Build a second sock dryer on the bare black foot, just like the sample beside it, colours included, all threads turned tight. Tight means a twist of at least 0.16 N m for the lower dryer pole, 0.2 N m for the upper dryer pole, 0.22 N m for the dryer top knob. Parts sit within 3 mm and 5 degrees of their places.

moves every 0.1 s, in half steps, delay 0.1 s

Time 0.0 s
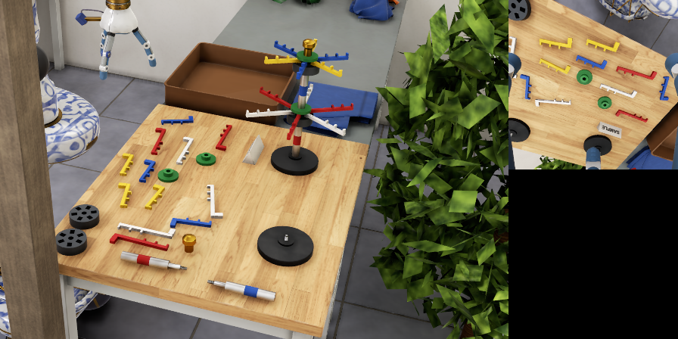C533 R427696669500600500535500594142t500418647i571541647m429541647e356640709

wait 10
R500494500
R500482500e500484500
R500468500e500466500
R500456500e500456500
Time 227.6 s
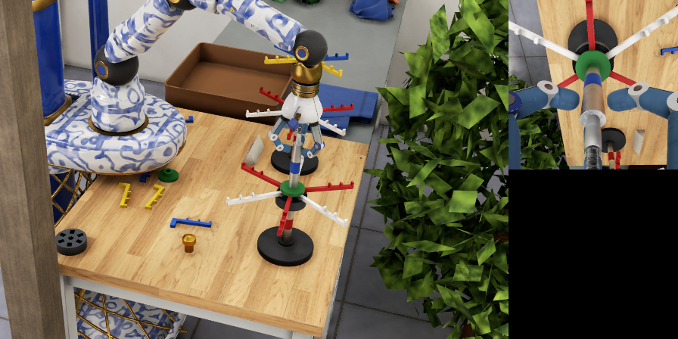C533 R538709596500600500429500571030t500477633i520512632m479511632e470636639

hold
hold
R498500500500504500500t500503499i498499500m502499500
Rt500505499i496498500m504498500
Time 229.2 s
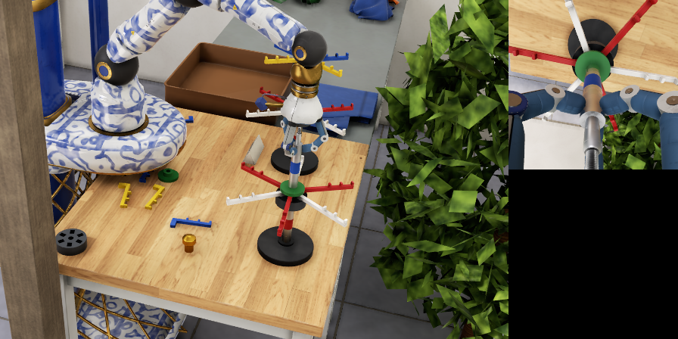C533 R538710596501600500560500580017t500483631i514508631m486509631e473636644

R499500498500610500500
R499500498500610500500e516506520
R499498498500612500500
R499498498500612502500
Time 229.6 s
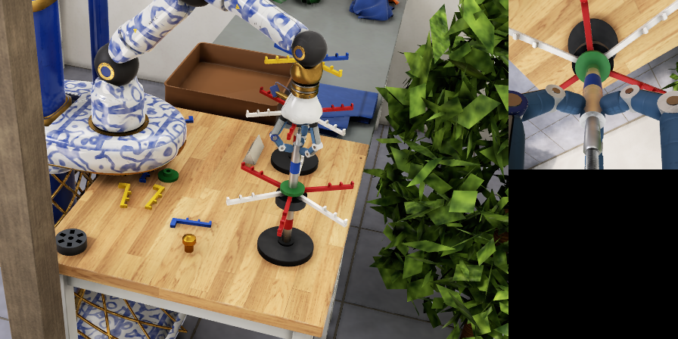C533 R538710596501600500600499509016t500483631i514508631m486509631e475636647

R499498498500610500500m507492494
R497500497500610500500
R496498499500610500500
R497498497500612500500
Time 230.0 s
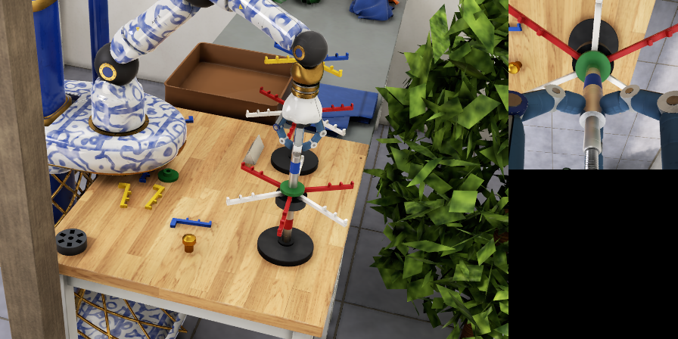C533 R539710596500600500574500432016t500483632i514508631m486509631e478638651

R497498497500610500500
R496498499500610500500
R496498499498610500500
R496498499498610500500e518510521
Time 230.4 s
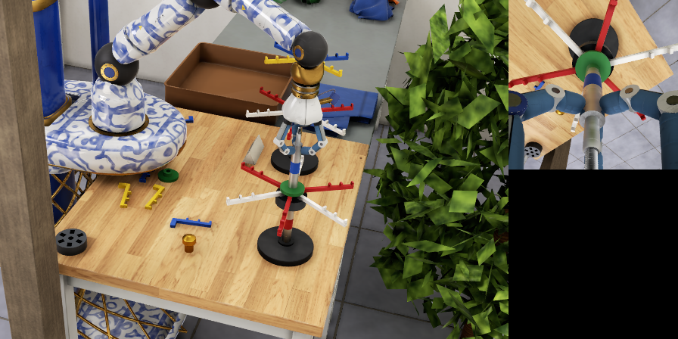C533 R539710596500600500499500400016t500483632i514507631m486509631e481639653

R496498499500610500500
R496498499500610500500
R497498497500612500500m506492494
R498498500498610500500
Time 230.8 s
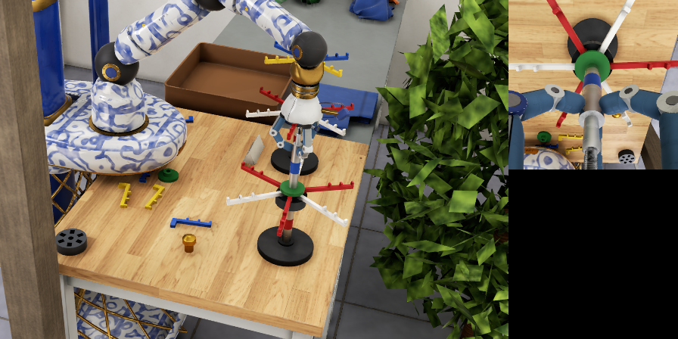C533 R538710596500600500425500434016t500482632i513507631m486508631e484642657

R498498500498610500500
R498498500500610500500
R499498498500612500500e519518515
R500498500500608500500
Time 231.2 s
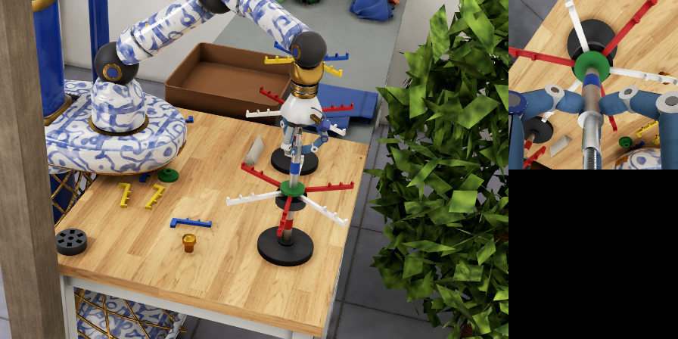C533 R538710596500600500401500511017t500482632i512507631m484507632e487644660

R500496500500594500500i494495495m509493494
R499496498500574500500
R500498498500542500500
hold
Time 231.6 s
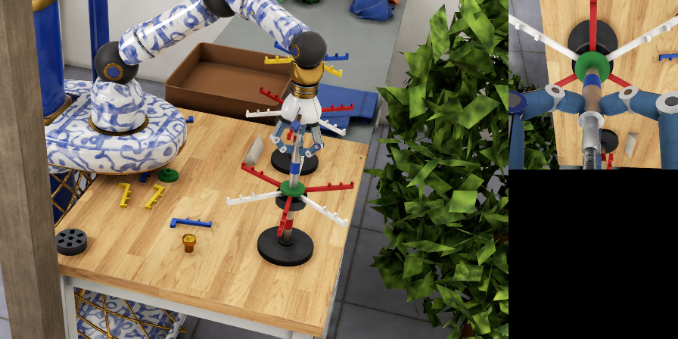C533 R538710596500600500427500568017t500483632i512508631m484508632e491648663

R499496498500502500500
hold
R500496498500498500500t500505497i495496496m506494495
R500496498500494500500t500502499i498499499m502498499
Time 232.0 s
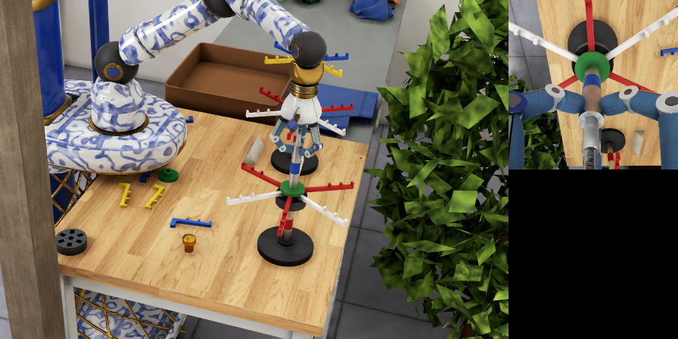C533 R538710596500600500429500571017t500483632i513508631m484508632e491648663

R499494498500490500500t500499500i501500500m499500500
R499496498500478500500i501500500m499501500
R500498498500462500500t500498499i502501499m499501499
R500498500500432500500t500497500i502501500m499501499
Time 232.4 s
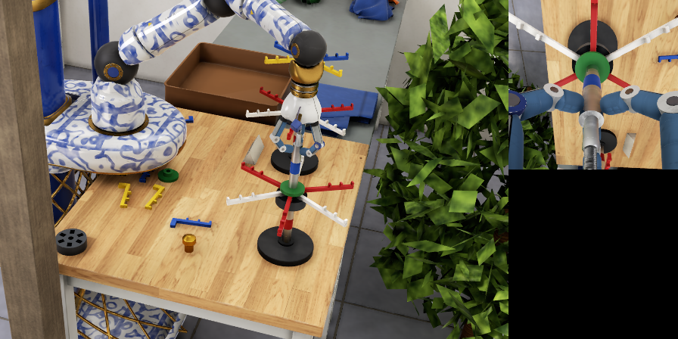C533 R538710596500600500421500561020t500482632i514508632m482509633e490647662

R500500500500404500500t500495500i505503500m497502499e489490493
R498500500500392500500i505503501m497503500
R500500500500390500500m498502500
R500500500500390500500i503501501
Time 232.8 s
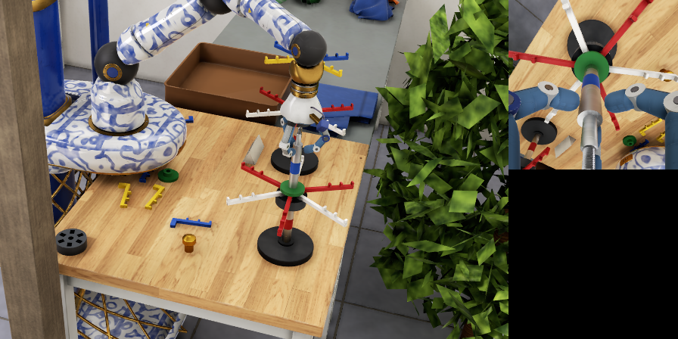C533 R538710596500600500400500495029t500477632i518511632m479511632e488645661

R500500502500390500500
R500500502500390500500
R500500500500390500500
R500500500500390500500
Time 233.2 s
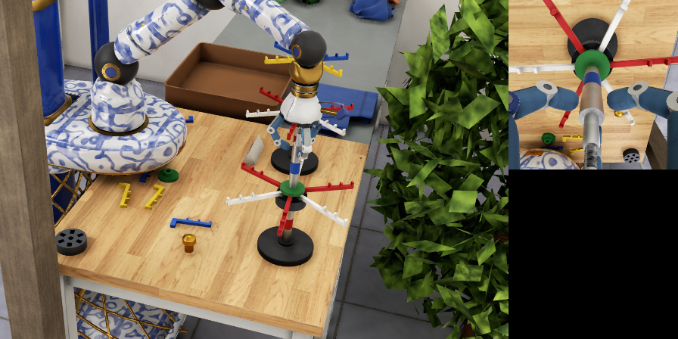C533 R538710596500600500437500422031t500476632i520511633m479511632e484641657

R500498500500390500500t500500501e490492489
R500498500500390500500
R500500500500390500500
R500500500500392500500
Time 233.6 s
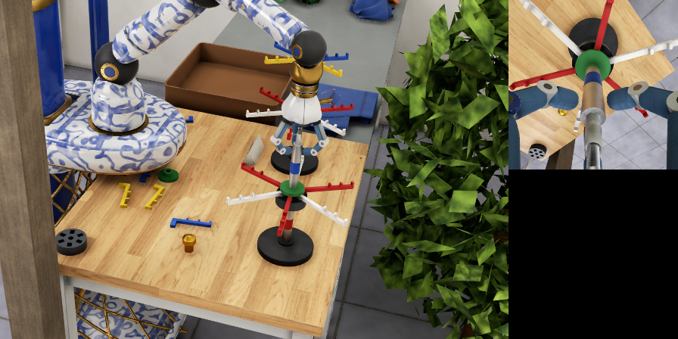C533 R538710596501600500515500401031t500476633i520511633m479511632e481639655

R500500502500390502500
R500500502500390502500
R500500500502390500500
R500500498502390500500
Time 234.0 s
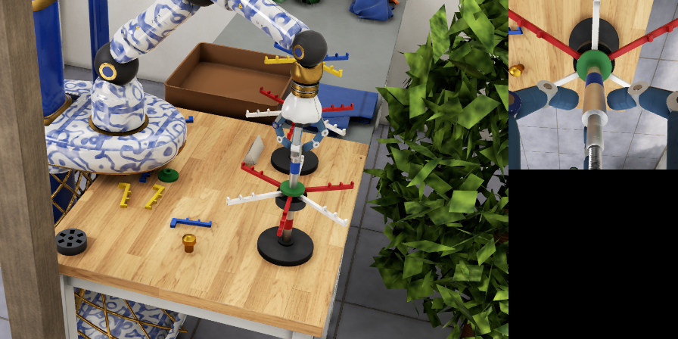C533 R538710596500600499583500445031t500476633i520511633m479511632e478637651

R500500500500390500500
R500500502500390500500
R500498502500390500500e492498490
R500498500500390500500
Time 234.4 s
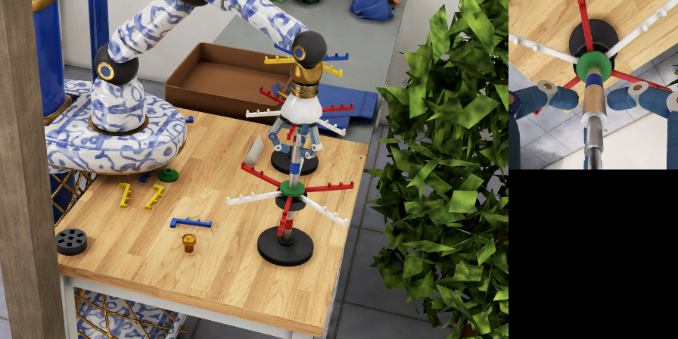C533 R538710596500600500597500525031t500476633i520511633m479511632e475636647

R500500500500390500500
R500500500500390500500
R500500500500390500500
R500500500500390500500
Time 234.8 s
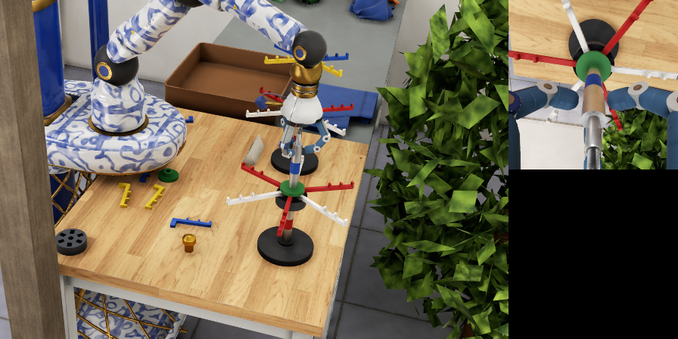C533 R538710596501600500547500588031t500476633i520511633m479511632e473636644

R500500500500390500500
R500500500500390500500
R500498500500394500500
R500498500500408500500
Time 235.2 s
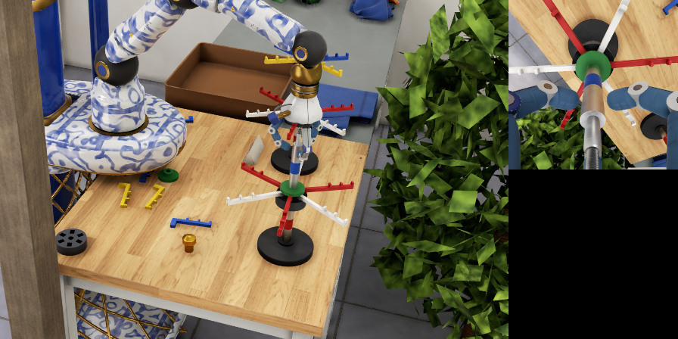C533 R538710596501600500466500594031t500476633i520511633m479511632e470635641

R500500500500426500500
R500500502500456500500
hold
hold
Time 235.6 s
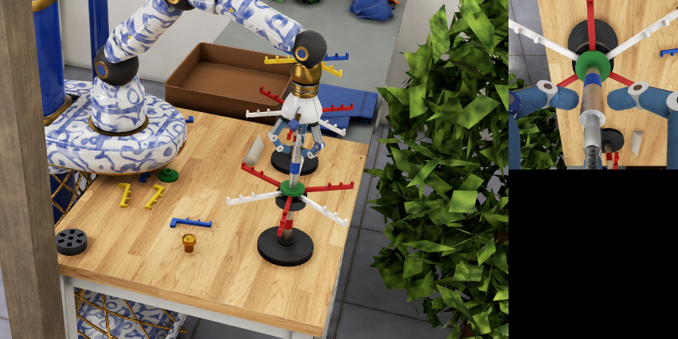C533 R538710596501600500428501570031t500476633i520511633m479511632e469636638

hold
R500500500500502500500t500505500i496498500m504498501
R500500500500504500500
R500500500500508500500t500505500i495498500m504498500
R500500500500510500500t500504500i495497500m505497500
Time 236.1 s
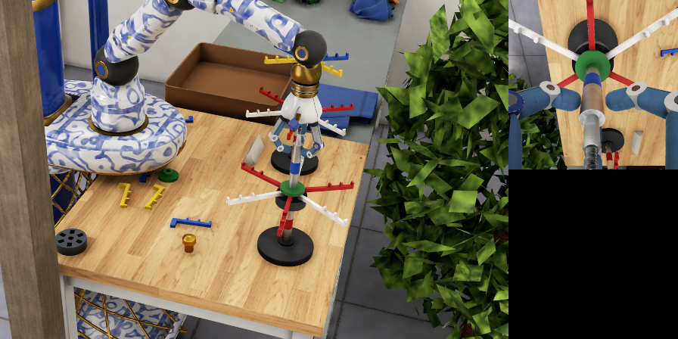C533 R538710596501600500429501571025t500480633i518510633m481510633e469635638

R500500500500516500500t500504500i496497500m505497500
R500500500500530500500t500498500i495497500m505498500
R500500500500562500500t500501498i497499498m502499498e511500515
R500502500500594500500t500504496i493497495m505497495
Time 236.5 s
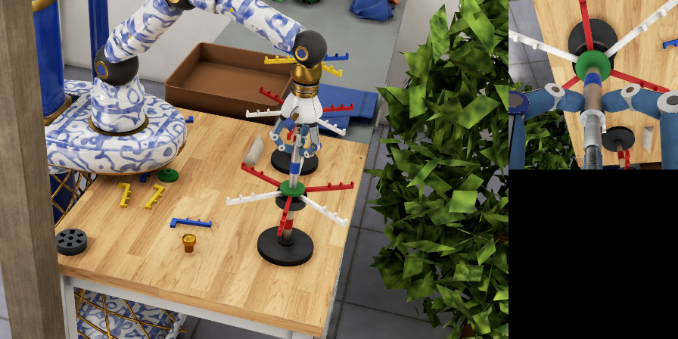C533 R538710596501600500440501580018t500482634i515508634m485509634e469635639

R500502500500608500500t500509495i490495492m509494492
R499500498500610500500t500509495i489495492m510493492
R500500498500612500500t500508496i490495493m509493493
R500500500500610500500t500507496
